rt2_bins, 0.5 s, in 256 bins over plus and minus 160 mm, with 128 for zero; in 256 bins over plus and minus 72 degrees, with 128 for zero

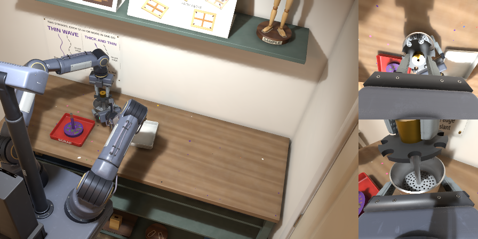R 625 121 44, 57 72 -40, 78 -62 0, 107. L 626 124 152, 0 0 -100, 26 -97 0, 42. Base. Camera -615 -737 1520, 66 23 -72, 41 -91 8

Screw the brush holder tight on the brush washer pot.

0 128 128 128 128 128 128 29 128 128 128 128 128 229 158 128 128 128
